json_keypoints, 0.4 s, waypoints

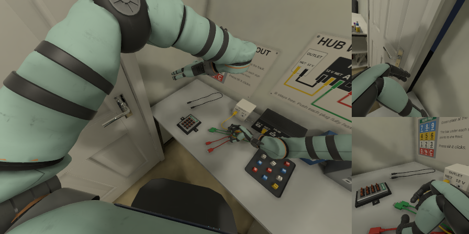R 438 -182 84, -3 74 -67, 100 4 0, 17, tips 14 19 90, 14 60 92, 5 37 63. L 541 65 356, 77 39 -50, 56 -80 24, 81, tips 13 10 103, 18 -89 104, 3 -90 105. Base. Head 11 49. Camera 107 13 617, 59 13 -80, 19 -98 -2
{"right": {"points": [441.6, -270.9, 164.5, 419.3, -182.8, 84.1, 456.3, -181.3, 83.9], "thumb": [13.9, 18.9, 90.4], "index": [13.9, 60.1, 91.6], "middle": [5.2, 36.9, 62.7]}, "left": {"points": [448.9, 17.9, 417.0, 569.4, 24.6, 368.3, 513.3, 104.7, 344.6], "thumb": [12.7, 10.4, 103.3], "index": [17.8, -89.1, 104.2], "middle": [3.4, -89.5, 105.2]}, "base": [0.0, 0.0, 0.000], "head": [0.192, 0.851]}

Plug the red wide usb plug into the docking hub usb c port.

{"right": {"points": [452.9, -237.8, 124.7, 389.9, -165.2, 50.5, 422.0, -146.8, 50.5], "thumb": [13.9, 18.7, 90.4], "index": [13.5, 59.8, 91.4], "middle": [5.2, 36.8, 63.0]}, "left": {"points": [449.2, 18.1, 416.9, 569.6, 24.9, 368.0, 513.5, 104.9, 344.3], "thumb": [12.7, 10.3, 103.3], "index": [17.8, -89.0, 104.3], "middle": [3.4, -89.5, 105.3]}}
